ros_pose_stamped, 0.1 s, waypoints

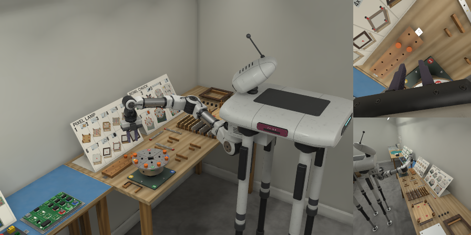R 781 181 1008, -1 -1 -100, -52 -85 1, 30. Base. Camera -488 1559 2063, 51 -73 -45, -82 -57 -2
pose: {position: {x: 0.7811, y: 0.1809, z: 1.0079}, orientation: {x: 0.963, y: -0.269, z: -0.002, w: 0.004}}
gripper: {position: 0.0301}
base: {forward: 0.0000, left: 0.0000, turn_left: 0.000}

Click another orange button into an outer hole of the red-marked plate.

pose: {position: {x: 0.7919, y: 0.1820, z: 0.9864}, orientation: {x: 0.955, y: -0.296, z: 0.000, w: 0.002}}
base: {forward: -0.0002, left: 0.0003, turn_left: 0.000}
